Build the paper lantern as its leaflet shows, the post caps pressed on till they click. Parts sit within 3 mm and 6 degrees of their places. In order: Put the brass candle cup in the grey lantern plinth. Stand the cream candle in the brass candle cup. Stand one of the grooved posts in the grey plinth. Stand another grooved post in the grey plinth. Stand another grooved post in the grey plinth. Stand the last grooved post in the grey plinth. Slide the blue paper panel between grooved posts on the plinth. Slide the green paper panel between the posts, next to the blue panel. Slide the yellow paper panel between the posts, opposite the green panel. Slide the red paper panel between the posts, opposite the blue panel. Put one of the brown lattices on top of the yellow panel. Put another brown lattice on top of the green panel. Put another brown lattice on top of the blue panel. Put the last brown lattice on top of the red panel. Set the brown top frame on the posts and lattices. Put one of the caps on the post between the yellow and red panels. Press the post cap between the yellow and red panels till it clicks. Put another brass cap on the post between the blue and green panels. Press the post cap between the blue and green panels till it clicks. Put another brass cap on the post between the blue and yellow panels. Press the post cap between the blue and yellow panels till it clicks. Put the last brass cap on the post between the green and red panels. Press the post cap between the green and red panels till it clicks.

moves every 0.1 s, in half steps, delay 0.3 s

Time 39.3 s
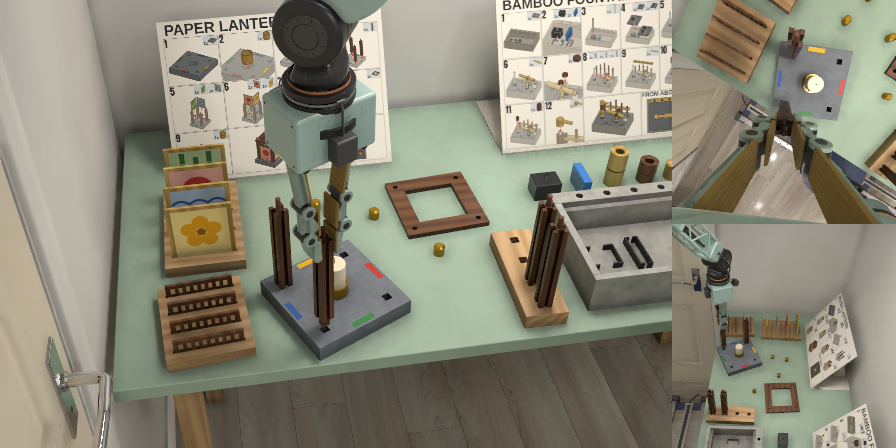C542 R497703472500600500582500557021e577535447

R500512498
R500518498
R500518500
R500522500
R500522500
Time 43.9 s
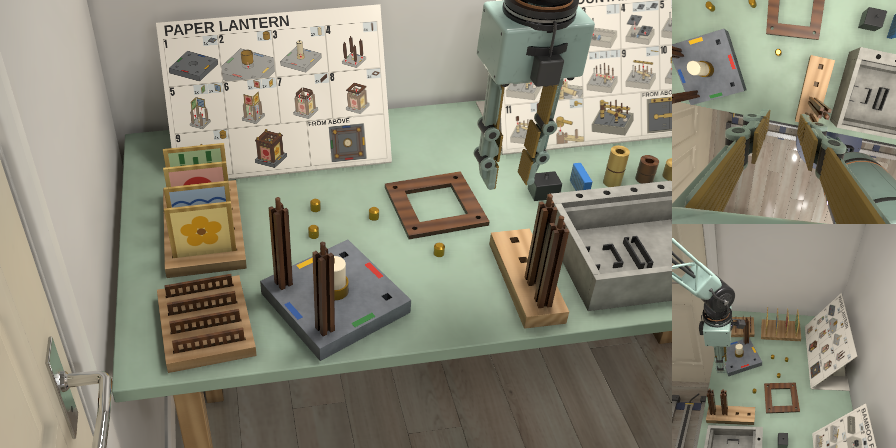C542 R563687492497600499598503521044e627513447

R537528510
R518528504
R503522503
R498510500
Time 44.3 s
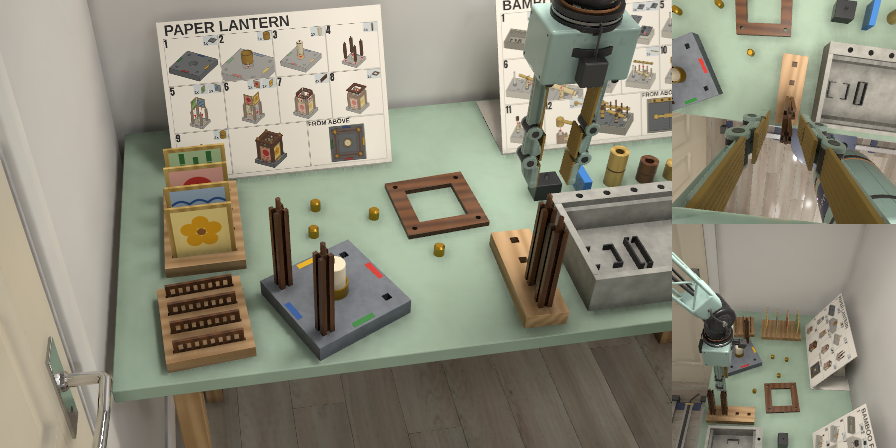C542 R580691497497600499599503515044e633512449

hold
hold
hold
R500512502
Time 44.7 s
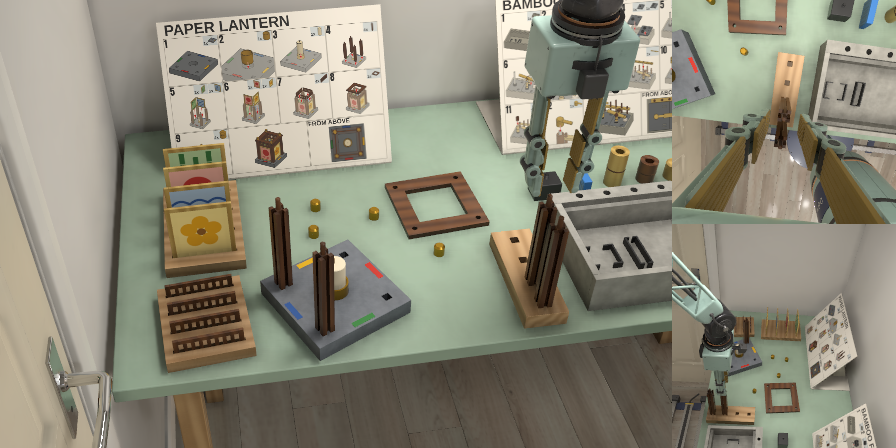C542 R582696497499600500599501515044e630513452

R500524500
R500542502
R500552500
R500552500
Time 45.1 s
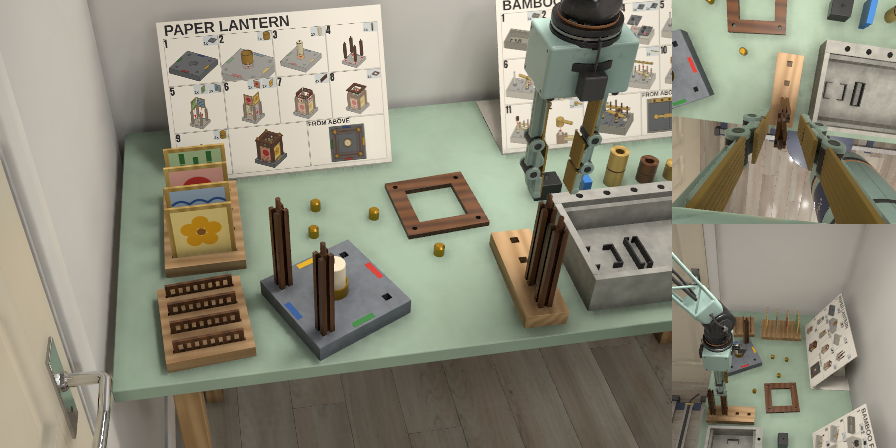C542 R582696497500600500599500515044e630513453

R500542500
R502528498
R500518500
hold
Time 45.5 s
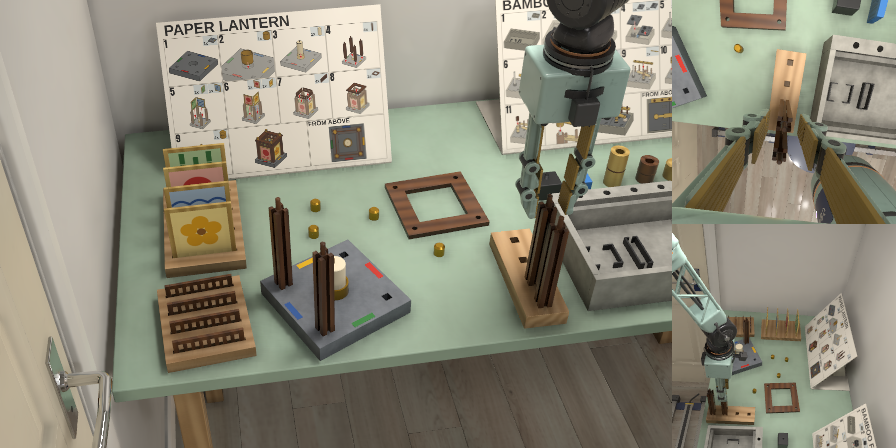C542 R582708498500600500599500515044e622517460

hold
hold
R500500500500500500460
R500500500500500500460
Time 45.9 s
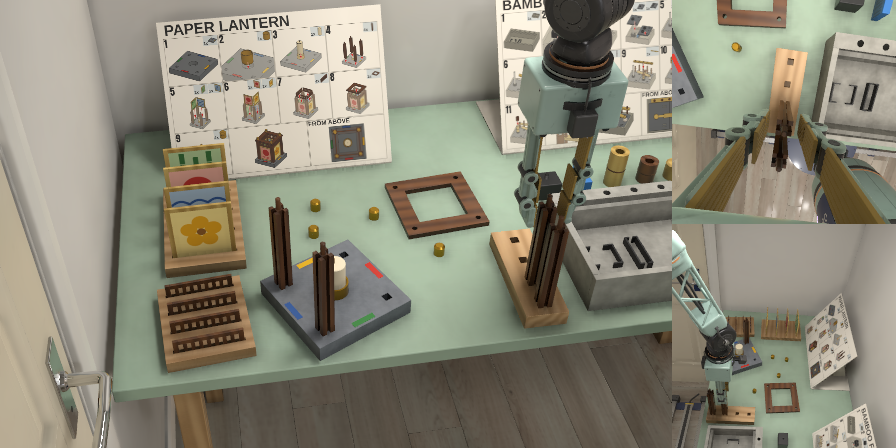C542 R582711498500600500599500515044e618519464

R500500500500500500460
hold
R500500500500500500466
hold
hold
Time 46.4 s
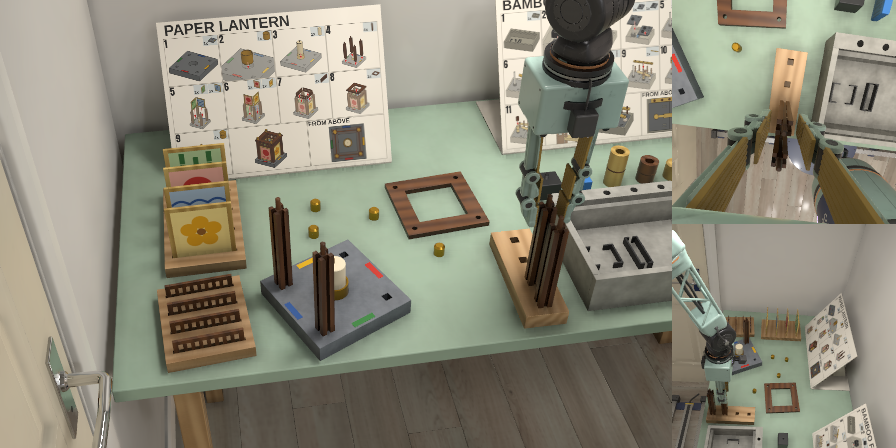C542 R582711498500600500599500515040e618519463

hold
R500488500
R500476500
R500462500
R493456503500498500500
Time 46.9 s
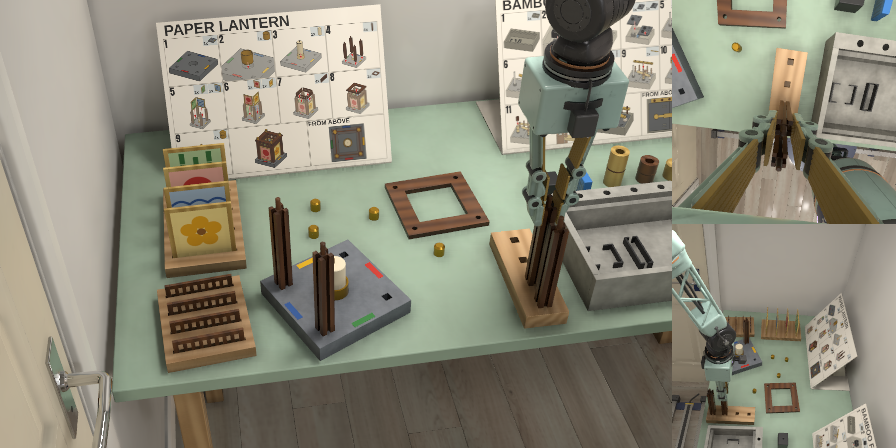C542 R582711498500600500599500515021e618519463

R470454506498494500500
R444460512498492500500
R418470518498488498500
R401478521500484500500
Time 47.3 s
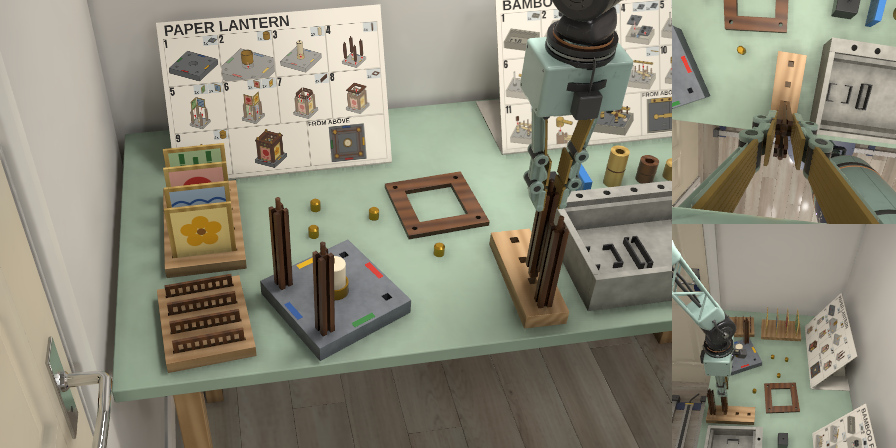C542 R581702498499600500599501516021e624516458

R390484522500480502500
R388488522499478504500
R388492522499478504500
R388496522501478504500
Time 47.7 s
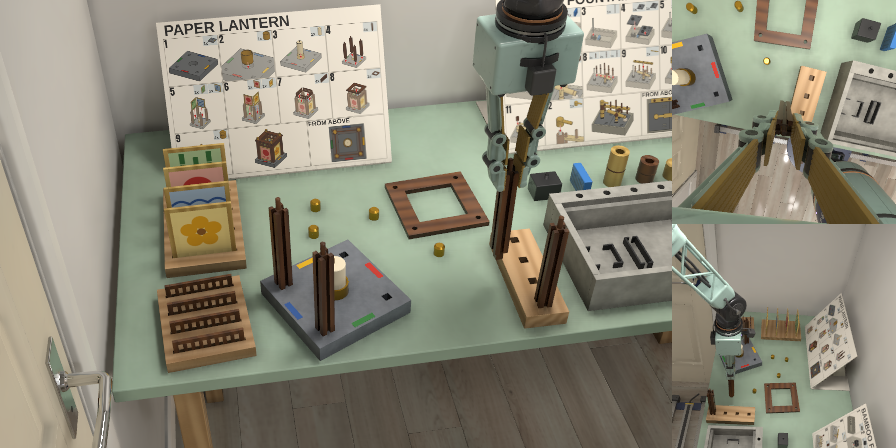C542 R563696501502600500597498525021e619517457

R388500522501478504500
R390502524501478506500
R390506524501480506500
R392510523501482506500
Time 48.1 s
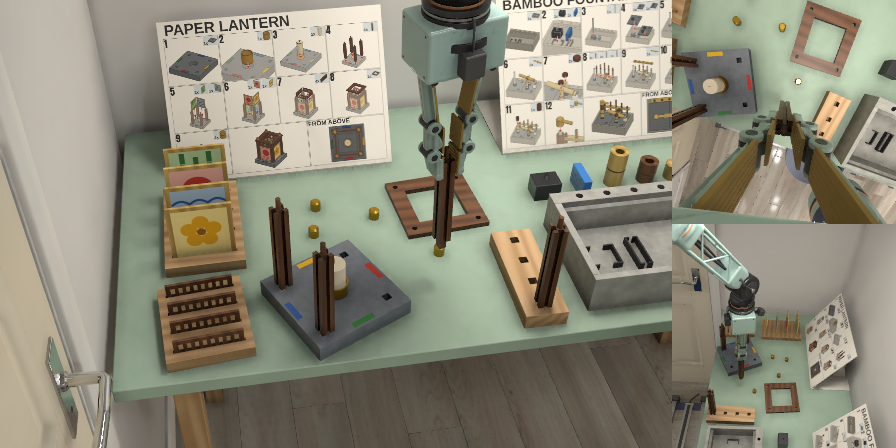C542 R540694506502600500591498541021e606522460

R399516520501486504500
R412522517501488504500
R435528514
R457532509
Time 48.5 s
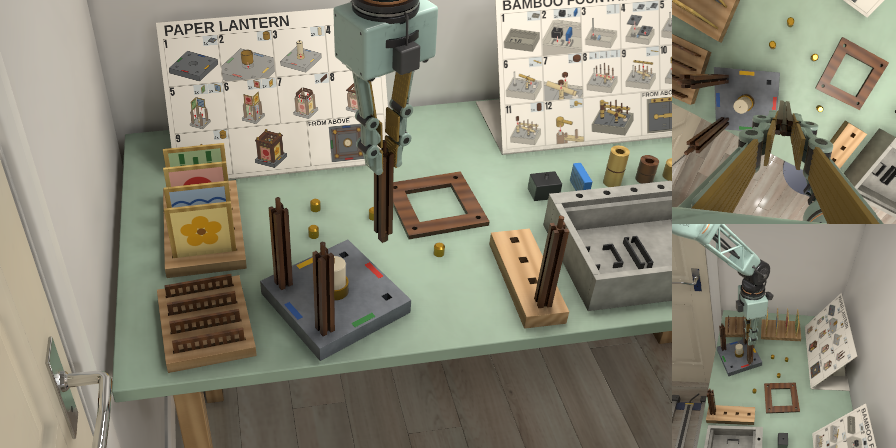C542 R517695511502600499585499553021e592530465

R481530504
R494522501
R500512500
hold
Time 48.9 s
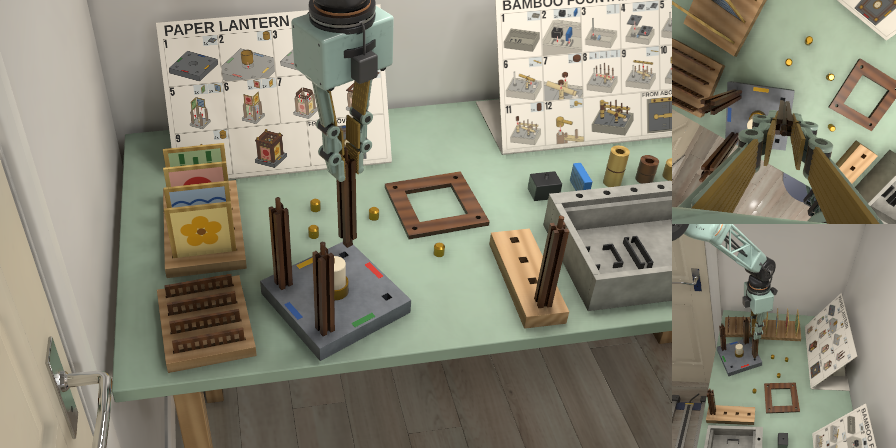C542 R505701513501600499582499557021e581538468

hold
hold
R500508500
R500514500
R500518502
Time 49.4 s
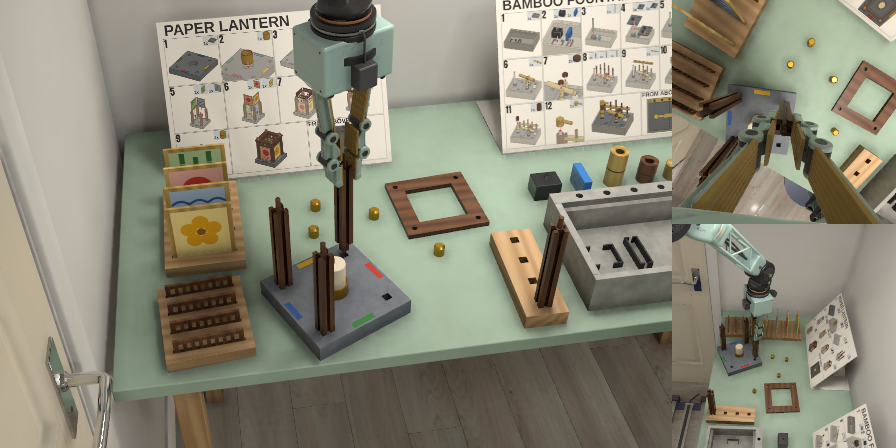C542 R505703513500600500582500557021e580539469

R500518500
R500520500
R500522500
R500518500
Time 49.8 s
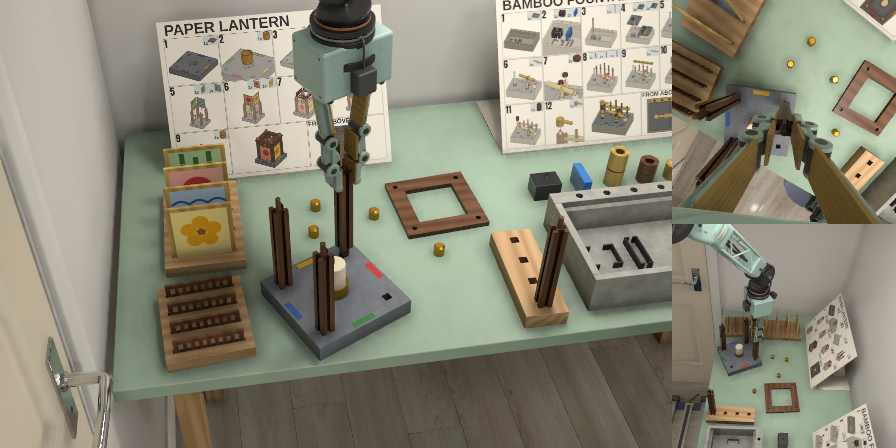C542 R505705513500600500582500557021e579540470

R500514500
hold
hold
R500502500500500500515
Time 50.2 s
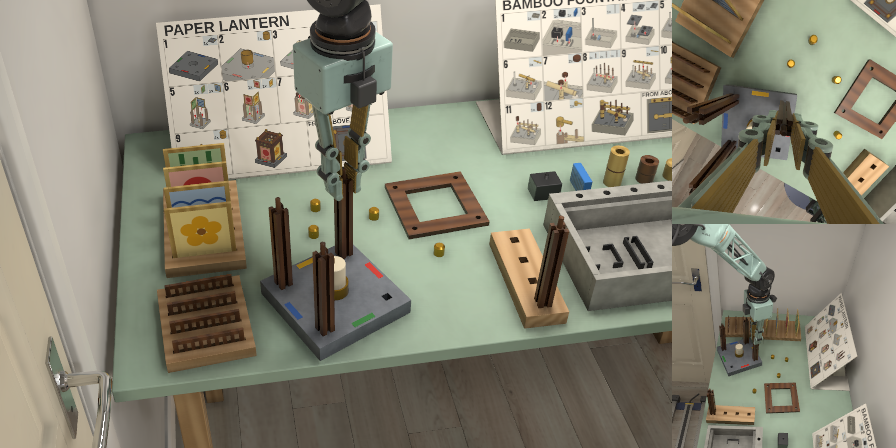C542 R505710513500600500582500557021e577542471

hold
hold
hold
hold
hold
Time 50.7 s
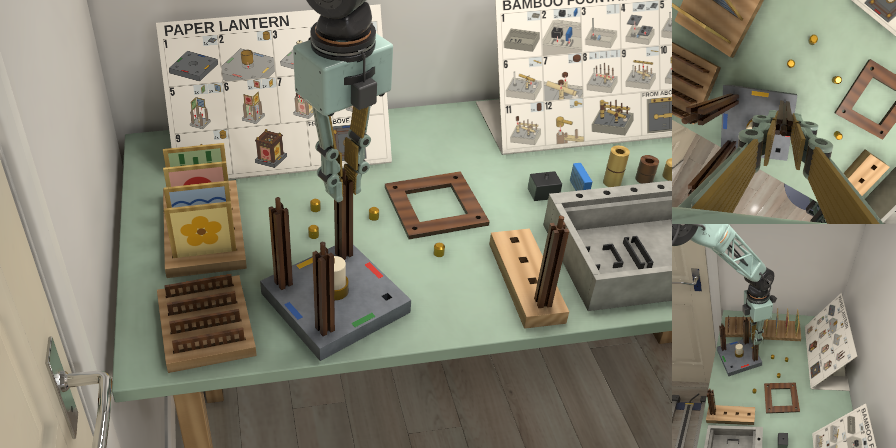C542 R505710513500600500582500557023e577542471

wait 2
R500488500
R500474500
R500452500
R500438500
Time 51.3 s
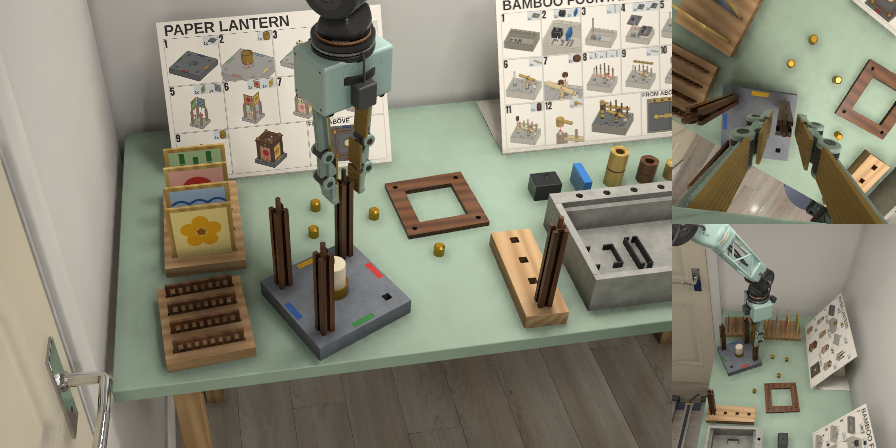C542 R505710513500600500582500557036e577542471

R507436497
R520448492500502500500
R547460484500506500500
R574464474500510498503
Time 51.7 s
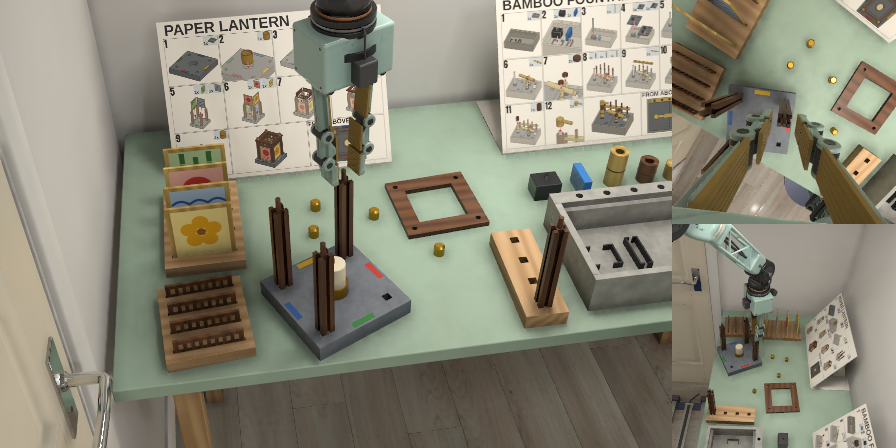C542 R505700513499600500582500557036e581538469

R591470467500514498503
R601478463498518498504
R607484463498520498500
R607486463497522497500
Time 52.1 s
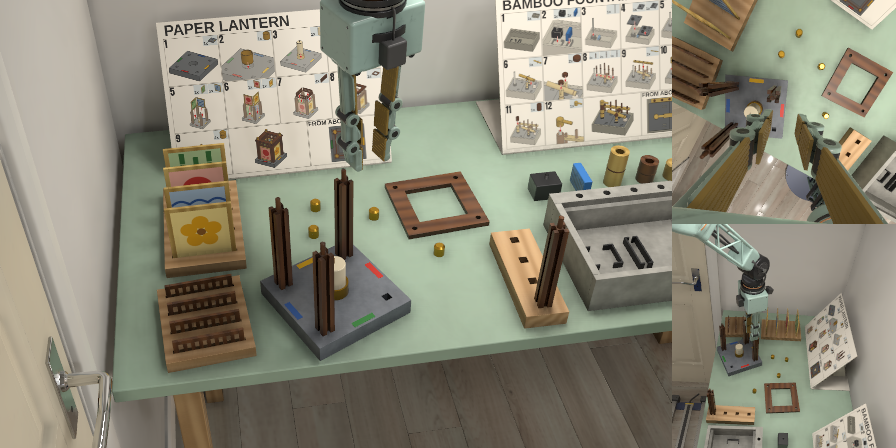C542 R516691509499600501585500552039e592530463

R605490462497522495500
R604494464497522495503
R607498463499520496500
R609500463499520496500
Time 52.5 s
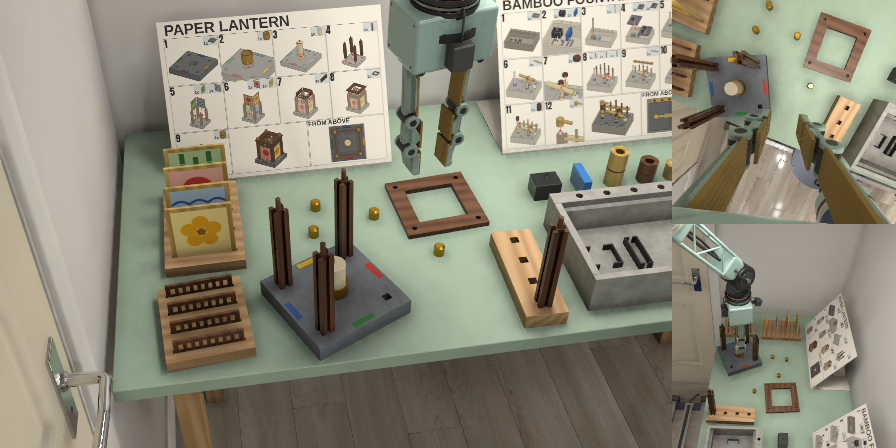C542 R538688501498600501592502539040e608521456

R607504461497520495500
R604508464497518495500
R598512467497514495500
R585516470499510496500
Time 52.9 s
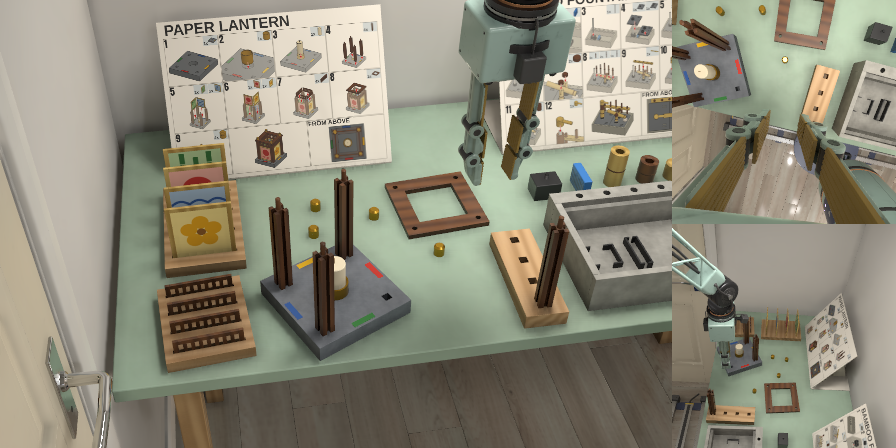C542 R561687493498600501597502524043e624514449

R560524479499506494500
R540530485
R518528494
R506522499
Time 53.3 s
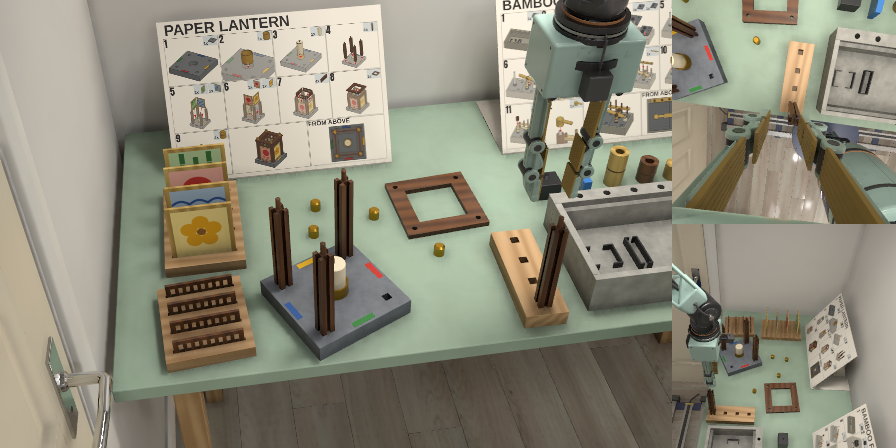C542 R580690487498600500599502515043e636510443

R500512500
hold
R500500500500500500500
R500500500
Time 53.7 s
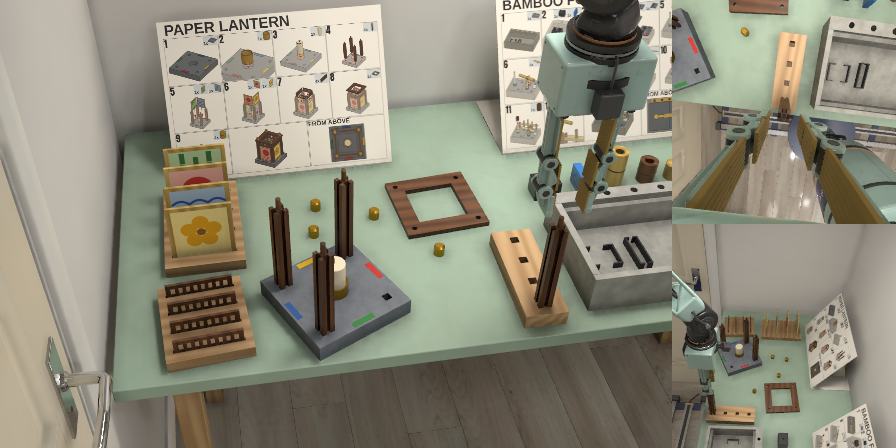C542 R584695485499600500599501514043e633511445

hold
hold
hold
R500510500
